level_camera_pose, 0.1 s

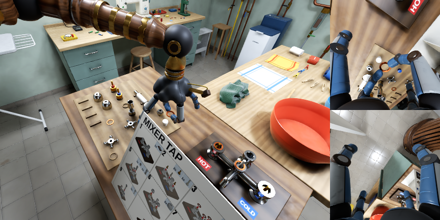R 298 246 -368, 0 100 0, -41 0 91, 195, tips 0 -110 179, 109 0 179, 0 109 179, -109 0 179. L 40 447 415, 0 100 0, 39 0 -92, 26, tips 0 23 162, 121 0 174, 0 -23 162, -121 0 174. Base. Camera 569, 3 71 70, 100 -4 0
R574561158500600500459500591195t500500500i500500500m500500500r500500500 L510612354500600500539500408026t500500500i500500500m500500500r500500500 B500500500

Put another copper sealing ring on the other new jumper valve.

L520609345501600500535500406012t500498498m500505497
